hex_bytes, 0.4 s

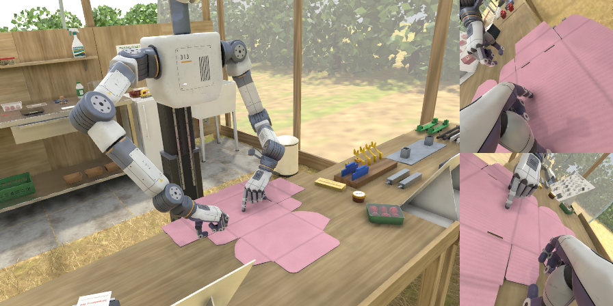R -93 636 905, 15 99 5, 92 -16 35, 24, tips 16 20 106, 16 74 108, 6 43 74, -10 40 66, -22 39 60. L 55 658 1125, 0 100 0, 72 0 69, 75, tips 15 14 122, 15 -109 122, 7 -43 74, -10 -40 66, -21 -39 59. Base. Camera 669, -2 36 93, 100 7 0

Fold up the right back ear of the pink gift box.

8007F5924800800800C0780080080080080080080080080080080080080080080080080080080080080060A7FA7E48017F982B816800800800800800800800800800800800800
